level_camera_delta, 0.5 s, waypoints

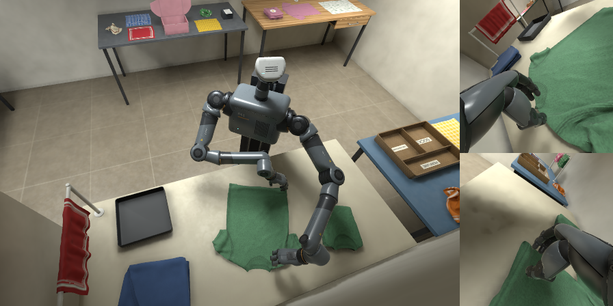R 313 1163 625, -1 100 1, 100 1 -4, 39, tips 17 19 124, 26 75 125, 6 75 125, -15 76 121. L 291 1163 233, 0 100 0, 100 0 -5, 39, tips 17 -19 123, 26 -75 124, 6 -75 124, -15 -75 121. Base. Camera 1252, 3 81 59, 100 -4 0

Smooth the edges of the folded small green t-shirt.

R503570502500500500500t500500500i500500501m500500500r500500500 L503570499500500500501t500500500i500500500m500500500r500500500 B500500500
